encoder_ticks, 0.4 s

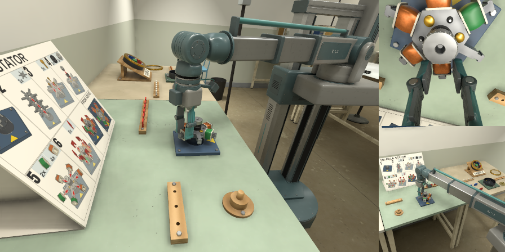R joints 66 91 162 163 0 -91 -6, 366 -718 911, 0 0 -100, 87 49 1, 31. Torso joints 636. Camera 885 -799 1204, -87 16 -47, 14 99 7
2803,3082,162,163,2051,1013,1983,31,636

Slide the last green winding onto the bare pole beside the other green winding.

2804,3104,163,164,2051,991,1982,31,636
